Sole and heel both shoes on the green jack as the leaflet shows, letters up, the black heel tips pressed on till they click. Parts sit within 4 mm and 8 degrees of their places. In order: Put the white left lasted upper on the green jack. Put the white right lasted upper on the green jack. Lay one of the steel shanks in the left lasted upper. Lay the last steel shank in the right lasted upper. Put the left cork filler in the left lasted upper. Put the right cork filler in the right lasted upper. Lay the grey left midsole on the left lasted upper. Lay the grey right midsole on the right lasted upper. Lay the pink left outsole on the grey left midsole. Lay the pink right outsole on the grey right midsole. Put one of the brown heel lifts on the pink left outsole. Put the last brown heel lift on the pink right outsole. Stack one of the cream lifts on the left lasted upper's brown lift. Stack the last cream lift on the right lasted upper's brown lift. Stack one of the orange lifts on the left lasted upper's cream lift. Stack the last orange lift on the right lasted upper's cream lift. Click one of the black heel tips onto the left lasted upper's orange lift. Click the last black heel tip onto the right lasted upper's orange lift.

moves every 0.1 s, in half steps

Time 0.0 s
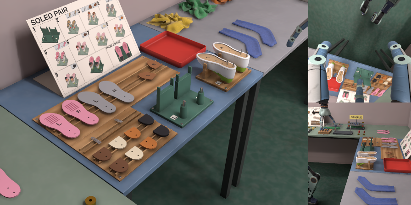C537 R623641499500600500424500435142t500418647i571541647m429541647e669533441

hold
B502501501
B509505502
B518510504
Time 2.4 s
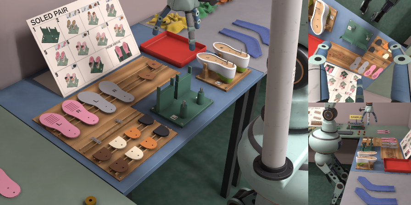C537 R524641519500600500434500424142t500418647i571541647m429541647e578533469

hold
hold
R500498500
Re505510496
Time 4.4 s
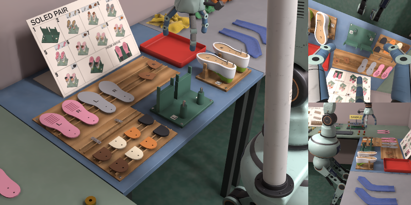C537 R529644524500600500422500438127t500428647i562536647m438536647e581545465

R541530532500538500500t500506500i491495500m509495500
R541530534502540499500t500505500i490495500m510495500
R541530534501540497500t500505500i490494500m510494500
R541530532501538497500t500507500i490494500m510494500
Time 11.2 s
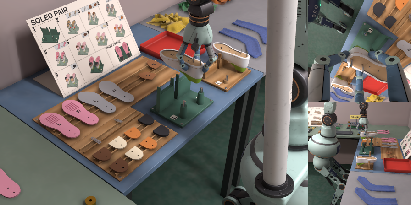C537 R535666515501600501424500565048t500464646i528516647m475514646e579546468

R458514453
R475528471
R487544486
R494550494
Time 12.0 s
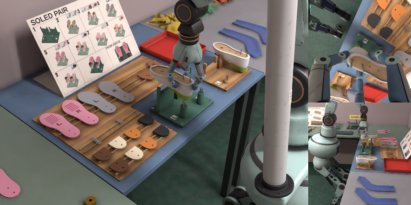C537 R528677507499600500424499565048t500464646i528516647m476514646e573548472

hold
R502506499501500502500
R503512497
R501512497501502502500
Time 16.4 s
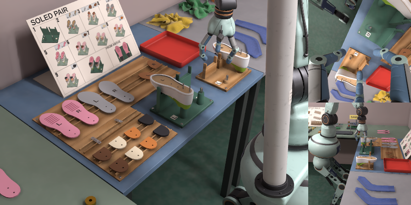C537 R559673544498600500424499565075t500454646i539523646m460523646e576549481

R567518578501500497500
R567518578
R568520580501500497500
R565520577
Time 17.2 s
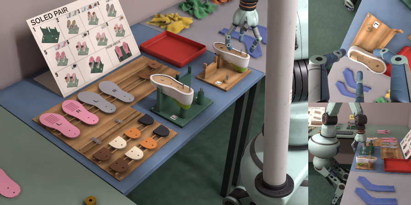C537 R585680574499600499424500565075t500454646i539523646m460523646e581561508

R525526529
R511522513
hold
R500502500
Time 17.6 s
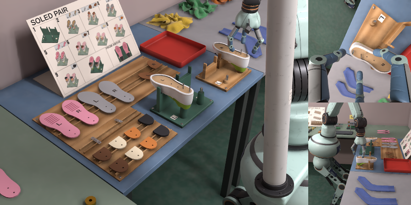C537 R589684579500600500424500565075t500454646i539523646m460523646e582565513

hold
hold
R498522494
R497542491500498500500
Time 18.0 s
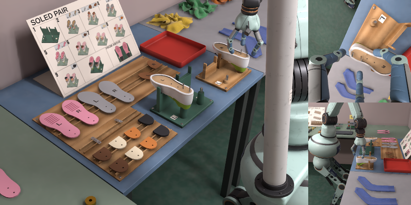C537 R588687578500600500424500565075t500454646i539523646m460523646e582565514

R497548492
R499544496
R499528498
hold
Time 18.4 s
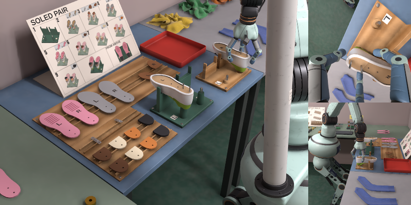C537 R588695577500600500424500564075t500454646i539523646m460523646e582569518

hold
Rt500505500i496498500m504497500
hold
Rm504497500
Rt500504500i496498500m504498500
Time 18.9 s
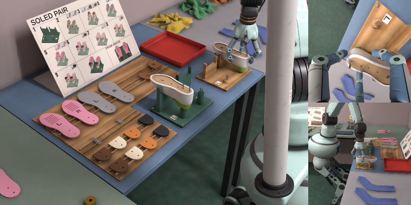C537 R588695577500600500423500564067t500459646i536521646m464521647e582569518

Rt500504500i496498500m504498500
Rt500504500i496498500m504498500
Rt500501500i496498500m504498500
Rt500499500i496498500m504498500
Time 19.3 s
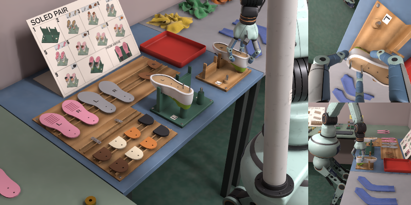C537 R588695577500600500424500564059t500462646i532519646m467519647e582569518

Ri497498500m504498500
Ri497498500m504497500
Ri497498500m504497500
Ri497498500m501500500
Ri497498500m500501500
Rt500504499i495497499m506497498
Rt500513497i485491494m517490493
Rt500521494i476486489m527485488
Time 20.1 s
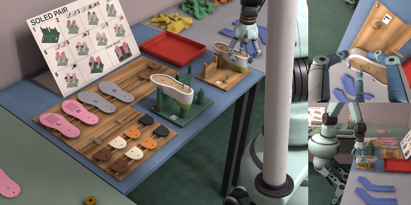C537 R588695577500600500424500564051t500462646i527515646m472516646e582569518

Rt500522493i474485486m528484486
Ri474486487m527485487
Ri474487487
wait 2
R500470500
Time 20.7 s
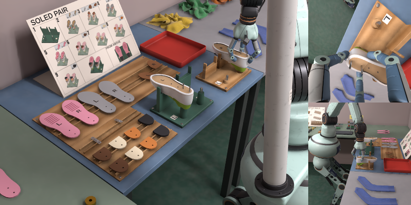C537 R588695577500600500424500564049t500464646i526514646m473515646e582569518

R500440500
R497422499
R494422494
R485440482
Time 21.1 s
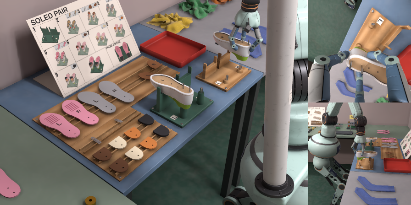C537 R587680576500600500423500564049t500464646i526514646m473516646e582562510

R474462467
R455474448i473488487
R441478432500502500500
R432478420
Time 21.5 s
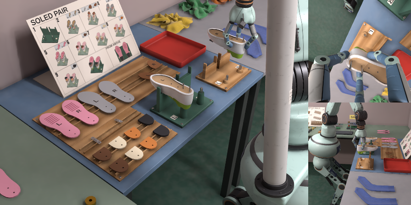C537 R578674566500600500424500565049t500464646i526515646m473516646e579556498

R432476420
R430476420
R430476420
R434478425
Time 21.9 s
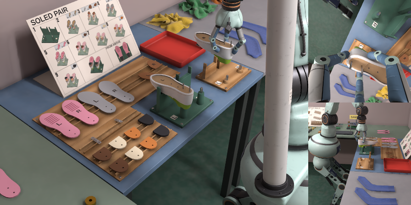C537 R564669548501600501424500565049t500464646i526515646m473516646e576550483

R441482432499502503500
R453488444
R462494456
R456500452
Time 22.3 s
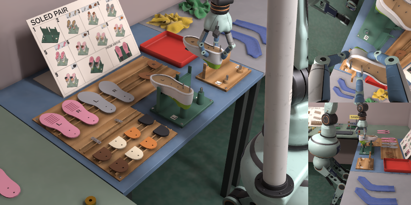C537 R553666536500600501425500566049t500464646i526515646m473516646e577547474

R451504443501500502500t500519494i473488487m528485486
R460514450
R473526469
R485544486499500503500
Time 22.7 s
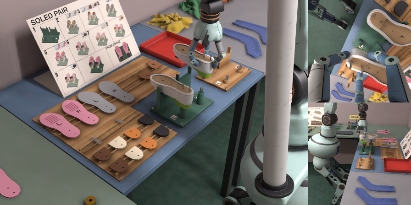C537 R545669526500600501425500566049t500464646i526515646m473516646e577547472

R494552494
R499534496
hold
hold
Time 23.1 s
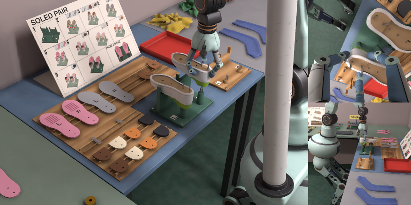C537 R544677525500600501425499566049t500464646i526515646m473516646e574548476

hold
hold
R498504501
R498508501i473489487m528486486
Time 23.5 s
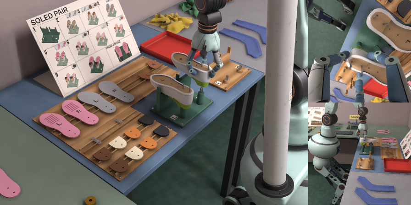C537 R544677525500600501425499566049t500464646i526515646m473516646e574548476

R500510500503500501500
R500508500
R500506500
R500506500500498500500
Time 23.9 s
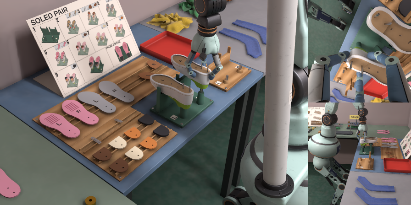C537 R544679525499600501425498566049t500465646i526515646m473516646e573549478

R500508500
R500510500
R500514500
R500520500
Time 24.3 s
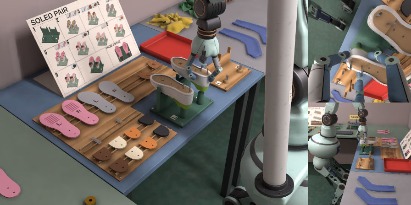C537 R544682525499600501424499565049t500465646i526515646m473516646e571550479

R500524500
R498522501
R500512500
hold
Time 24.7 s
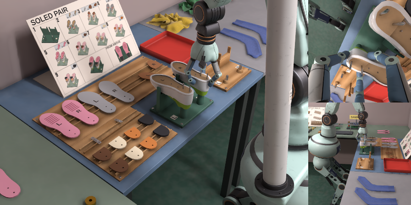C537 R544686525500600501424499565049t500465646i526515646m473516646e569551483

Ri472490487m529487486
hold
R498502501t500514496i479491491m523490491
Rt500505499i492497498m508496498
Rt500499500i501500500m499500500
Rt500497500i503502500m497501500
Rt500496500i504503500m496503500
Rt500491500i511507500m490506500
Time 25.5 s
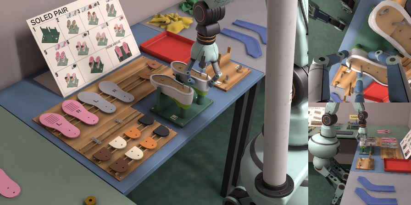C537 R543686525499600501424498565055t500461646i529517646m470517647e569551483

Rt500491501
Rt500496501i507504501m494503500
Rt500501501m498501500
Rt500503500
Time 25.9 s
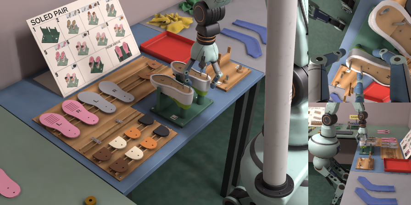C537 R543686525499600501424498565073t500454647i538522647m462522647e569551483

hold
hold
hold
R500496500
R500490500
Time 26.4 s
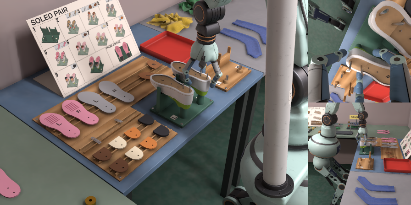C537 R543686525499600501424498565072t500456647i538523647m462522647e569551482

R500468500
R501446502
R502436499
R500440500
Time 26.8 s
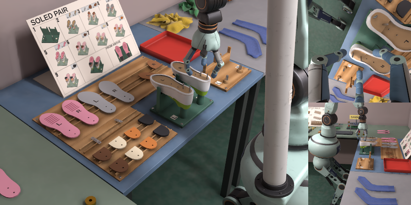C537 R544674525499600502424498565072t500456647i538523647m462522647e575548475

R500464500
R500488500
hold
hold
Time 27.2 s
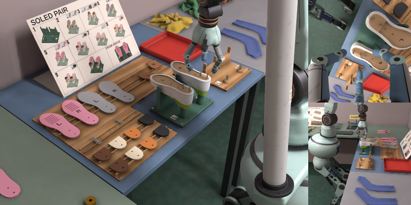C537 R544671525499600501424498565072t500456647i538523647m462522647e577547472

Rt500498500i502500500m498501500
Rt500489503i509505502m491506502
Rt500478503i521512502m479512502
Rt500467500i528516500m472516500
Rt500476498i524514498m476514498
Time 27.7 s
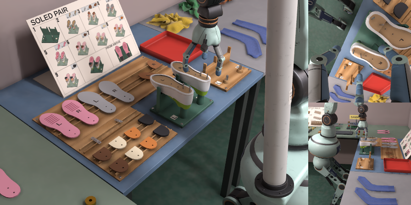C537 R544672525499600501424498565115t500434650i557533650m443533649e577547472

Rt500484497i514508497
Rt500492498
hold
Rt500499500
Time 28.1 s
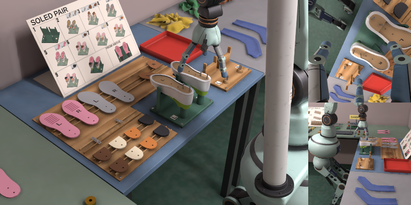C537 R544672525499600501424498565142t500417647i570541647m429541647e577547472

Rt500501500
R490494497499508498500t500513500i490494500m510494500
R473482490499522498500
R461478486497530499500t500511499i491495499m509495499
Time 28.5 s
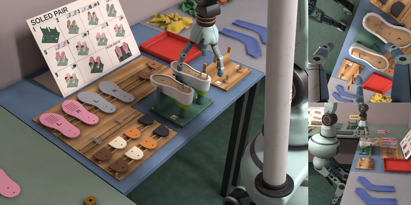C537 R541670524500600501429499571129t500427647i563536647m437536647e577547472

R461486484497530497500t500507499i491495499m508495499
R457494485497530497500t500506500i490494500m509495500
R450498483497534497500t500505500i489494500m510494500
R444498479497538497500t500506500i489494500m510494500
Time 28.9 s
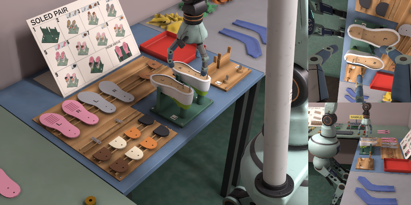C537 R531668520503600499448503586107t500435647i552530647m447530647e574548473

R443500477499538496500t500507500i490494500m510494500
R444500479499538496500t500508500i489494500m510494500
R444500479499538496500t500508500i489494496m510494498
R444500479499538496500t500509500i490494492m510494494
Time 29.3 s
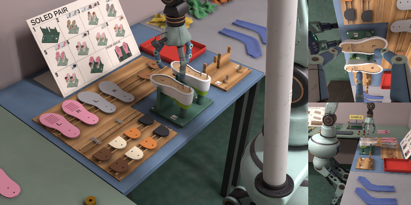C537 R519668516506600497475504597082t500444646i539523646m459523646e568550476

R444500479499538496500t500509500i489493487m510494490
R444500479499538496500t500510499i490494490m511494488
R444502479498538494500t500512494i490494494m510494492
R444504479500540494500t500512490i491495498m510495495
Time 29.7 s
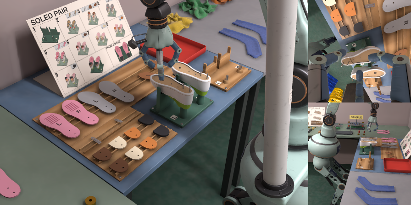C537 R507668511509599494504506600053t500457645i526515633m473516634e560553478

R444504479501538496500t500512488i495497499m509495498
R444506479501538496500t500511491i495497499m505497499
R444508479500538494500t500509496i497498500m504498500
R444512479502538493500t500506499m502499500
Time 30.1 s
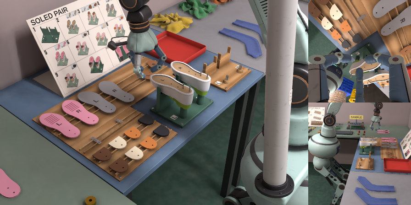C537 R495669506512599492533504594032t500472633i519511632m481511632e552557480

R447516480502538493500t500505500
R454522482502536495500t500504500
R461526484502534495500t500504499i498499499m501499499
R468534488502532495500t500506498i494497497m505497497
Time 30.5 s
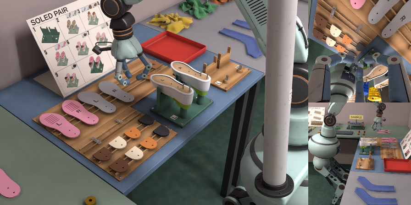C537 R485673502515598490557499582027t500477633i518510633m482511632e542563481

R476546491502534493500t500502499i497499499m502499499
R482552496502536493500t500504498i494497497m506496497
R484556495504538492500t500499501i503502502m498501502
R483558493504538492500
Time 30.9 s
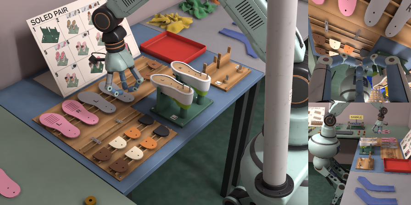C537 R480684500518598487577494563017t500481631i513508631m486508630e534571484

R483558493504536492500
R484556495506536492500
R484556495506538492500
R483554493506536492500
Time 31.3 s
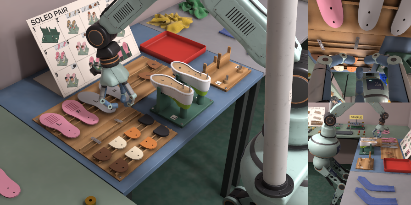C537 R477697499521597485591486539024t500480632i517510633m483510632e526580486

R485552493506534492500
R488538496504524494500
R495518498502512499500
hold
